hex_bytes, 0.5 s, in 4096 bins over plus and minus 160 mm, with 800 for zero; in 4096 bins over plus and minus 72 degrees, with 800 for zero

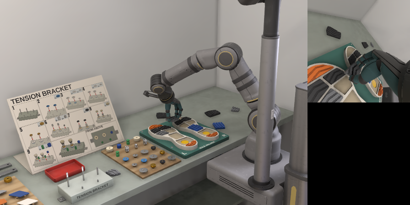R 57 765 1735, -1 100 0, 67 0 74, 34, tips 13 15 104, 17 63 105, 3 61 105. Base. Camera 844, -1 37 93, 100 4 0

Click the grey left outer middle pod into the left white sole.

7AE75B8D78037FF8C0C20800800800800800800800800800800800800
